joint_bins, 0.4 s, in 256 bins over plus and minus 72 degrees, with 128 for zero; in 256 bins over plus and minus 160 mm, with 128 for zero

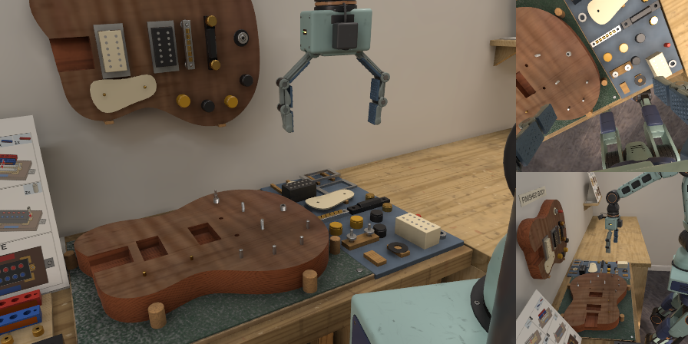R joints -23 10 -14 110 4 60 3, 439 79 228, 0 1 -100, 7 -100 -1, 138. Torso joints 392. Base. Camera -209 281 412, 93 -11 -36, -13 -99 -5

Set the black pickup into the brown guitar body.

129 129 127 128 128 127 125 255 128 128 128 128
